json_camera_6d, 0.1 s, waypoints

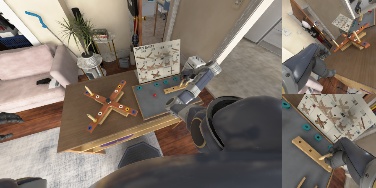R 333 -103 752, 0 56 83, -48 -73 50, 2, tips 15 33 124, 17 57 126, 7 43 71, -10 40 63, -21 39 56. L -559 149 412, 21 22 95, -48 87 -10, 56, tips 15 -11 125, 21 -82 126, 4 -82 125, -13 -83 122, -27 -84 109. Base. Head -19 56. Camera 670, 0 -56 -83
{"right": {"position": [0.333, -0.103, 0.752], "rotation": [-0.878, 0.395, -0.269, -0.478, -0.725, 0.495], "gripper": 0.002, "thumb": [0.015, 0.033, 0.124], "index": [0.017, 0.057, 0.126], "middle": [0.007, 0.043, 0.071], "ring": [-0.010, 0.040, 0.063], "little": [-0.021, 0.039, 0.056]}, "left": {"position": [-0.559, 0.149, 0.412], "rotation": [0.853, 0.435, -0.289, -0.477, 0.874, -0.095], "gripper": 0.056, "thumb": [0.015, -0.011, 0.125], "index": [0.021, -0.082, 0.126], "middle": [0.004, -0.082, 0.125], "ring": [-0.013, -0.083, 0.122], "little": [-0.027, -0.084, 0.109]}, "base": [0.000, 0.000, 0.000], "head": [-0.329, 0.976]}

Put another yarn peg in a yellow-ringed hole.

{"right": {"position": [0.333, -0.103, 0.752], "rotation": [-0.878, 0.395, -0.269, -0.478, -0.725, 0.495], "gripper": 0.000, "thumb": [0.017, 0.047, 0.119], "index": [0.019, 0.043, 0.120], "middle": [0.007, 0.043, 0.068], "ring": [-0.010, 0.040, 0.060], "little": [-0.021, 0.039, 0.054]}, "left": {"position": [-0.559, 0.150, 0.412], "rotation": [0.852, 0.435, -0.290, -0.479, 0.872, -0.101], "gripper": 0.057, "thumb": [0.015, -0.011, 0.125], "index": [0.021, -0.083, 0.126], "middle": [0.004, -0.082, 0.125], "ring": [-0.013, -0.083, 0.122], "little": [-0.027, -0.084, 0.109]}, "base": [0.000, 0.000, 0.000], "head": [-0.311, 0.963]}
